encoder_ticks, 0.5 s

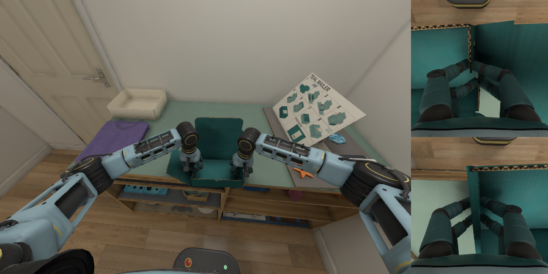R joints 68 33 -87 92 70 -82 -32, 474 -120 33, 0 -1 -100, -3 100 -1, 3, tips 19 -14 128, 19 5 128, -19 6 129, -19 -13 128. L joints 53 29 -67 94 58 -94 -34, 468 103 49, 0 0 -100, 1 100 0, 0, tips 17 -8 124, 19 -20 129, -19 -7 126, -19 7 125. Torso joints 765. Base. Camera 133 8 616, 68 6 -73, 9 -100 0
2816,2424,1055,3089,2850,1121,1680,3,19,-14,128,19,5,128,-19,6,129,-19,-13,128,2651,2376,1287,3115,2711,975,1667,0,17,-8,124,19,-20,129,-19,-7,126,-19,7,125,765,0,0,2048

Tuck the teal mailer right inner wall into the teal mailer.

2790,2477,1090,3109,2890,1181,1629,0,19,5,118,19,-26,102,-19,-29,101,-19,20,107,2651,2373,1283,3109,2708,974,1665,0,17,-26,108,19,5,119,-19,7,118,-19,-7,118,765,0,0,2048
